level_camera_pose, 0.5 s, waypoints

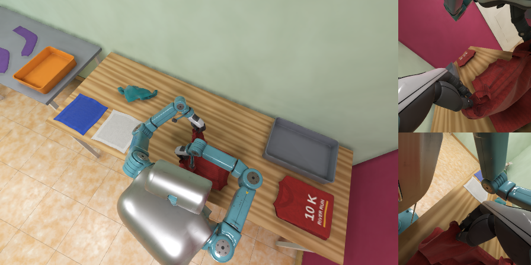R -2 1094 369, 16 98 -8, -89 17 43, 2, tips 15 35 125, 21 52 126, 3 52 125. L 85 1093 547, 15 98 -8, -88 17 43, 0, tips 15 -37 125, 22 -51 126, 4 -52 125. Base. Camera 1296, 7 90 44, 100 -8 0
R500774342516598492411517543002t500500500i500500500m500500500 L521773387515598492412517543000t500500500i500500500m500500500 B500500500

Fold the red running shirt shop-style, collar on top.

R499774342516598492411518543000t504532486i499479490m502490495 L521773387516598492412518543000t504467485i497519491m500510495 B472599500
